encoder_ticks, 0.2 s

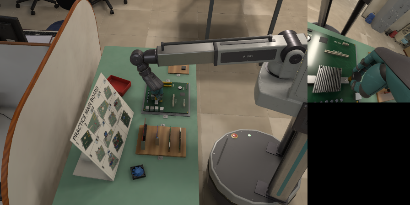R joints -25 85 252 19 -113 -144, 608 305 94, 5 -1 -100, -99 14 -5, 17, tips 15 30 122, 24 61 123, 6 62 122, -8 28 65, -17 31 57. Torso joints 688. Base. Camera 96 1384 1228, 31 -63 -71, -90 -44 0
1766,3011,252,2266,758,411,17,15,30,122,24,61,123,6,62,122,-8,28,65,-17,31,57,688,0,0,2048

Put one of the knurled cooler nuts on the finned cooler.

1762,2999,254,2260,767,397,2,18,51,114,22,50,120,5,53,118,-8,28,63,-16,31,58,688,0,0,2048
